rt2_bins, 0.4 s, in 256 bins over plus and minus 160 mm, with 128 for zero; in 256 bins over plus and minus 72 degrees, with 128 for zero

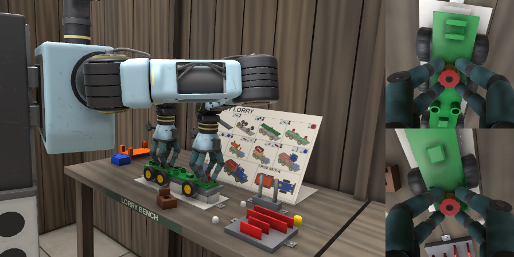R 409 -51 82, 0 0 -100, 100 8 0, 13, tips 19 -14 131, 19 15 131, -19 15 131, -19 -15 131. L 351 123 81, 0 0 -100, 91 41 0, 13, tips 19 14 131, 19 -15 131, -19 -15 131, -19 15 131. Base. Camera -83 -817 389, 49 85 -18, 87 -49 4

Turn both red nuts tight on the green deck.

0 128 128 128 128 128 202 226 128 128 128 128 128 128 128 128 128 128 128 128 128 128 128 128 128 203 225 128 128 128 128 128 128 128 128 128 128 128 128 128 128 128
